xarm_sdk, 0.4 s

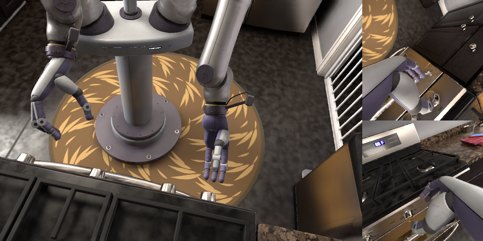R 577 -164 952, 63 42 -66, 47 -88 -10, 65, tips 17 11 137, 26 93 138, 6 92 138, -15 91 134. L 696 177 851, 94 -32 -8, -1 -26 97, 61, tips 16 -13 137, 26 -91 138, 6 -91 138, -15 -91 134. Camera 947 -18 1497, -54 16 -83, 16 98 9
right.set_servo_cartesian([577.0, -163.7, 952.2, -171.1, -48.2, 21.7])
right.set_gripper_position(521)
right.move_thumb(16.6, 11.2, 137.0)
right.move_index(26.3, 93.1, 138.4)
right.move_middle(5.5, 91.9, 137.8)
right.move_ring(-15.4, 91.3, 134.0)
left.set_servo_cartesian([696.3, 177.4, 850.8, 94.7, -14.0, 70.0])
left.set_gripper_position(494)
left.move_thumb(16.0, -12.7, 136.8)
left.move_index(26.1, -90.7, 137.7)
left.move_middle(5.5, -90.6, 137.8)
left.move_ring(-15.4, -91.4, 134.0)

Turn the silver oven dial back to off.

right.set_servo_cartesian([575.6, -142.7, 927.0, -127.3, -50.0, -29.2])
right.set_gripper_position(474)
right.move_thumb(16.6, 14.3, 137.1)
right.move_index(26.2, 88.6, 138.4)
right.move_middle(5.5, 87.9, 137.7)
right.move_ring(-15.4, 88.5, 134.0)
left.set_servo_cartesian([646.5, 237.5, 886.3, 96.7, -14.2, 69.0])
left.set_gripper_position(577)
left.move_thumb(16.1, -7.3, 136.7)
left.move_index(26.8, -95.9, 137.7)
left.move_middle(5.5, -95.9, 137.8)
left.move_ring(-16.2, -95.8, 133.9)
